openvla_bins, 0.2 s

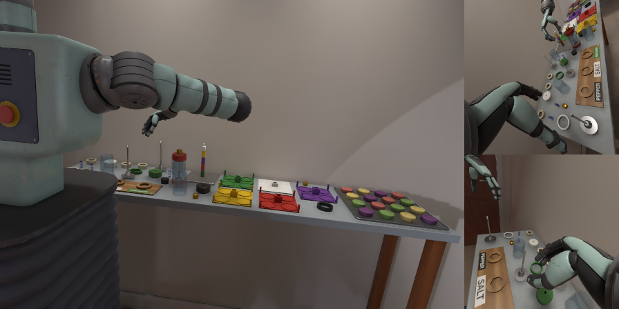R -334 -84 1021, -47 88 -7, -56 -23 79, 26, tips 13 19 105, 20 57 106, 5 58 105. L -681 -130 965, -8 97 24, -72 11 -69, 81, tips 13 10 103, 20 -89 104, 5 -90 105. Base. Camera 1244, 8 -97 -24

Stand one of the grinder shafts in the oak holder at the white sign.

98 133 148 115 122 149 63 128 128 128 128 127 128 128 126 128 128 128 128 128 128 128 255 128 128 128 128 128 128 128 128 128 128 128 128
